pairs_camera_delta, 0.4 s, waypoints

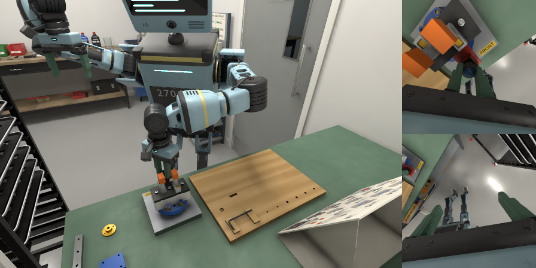R -427 -201 692, 0 85 53, -98 -10 17, 110. L -128 132 715, 1 85 53, -88 -25 41, 24. Base. Camera 603, 0 -85 -53

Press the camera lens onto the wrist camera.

R: position x=+0 y=+0 z=+0 | L: position x=+1 y=+1 z=+0 rotation rx=+0.2 ry=+20.9 rz=+12.8 grip=+15
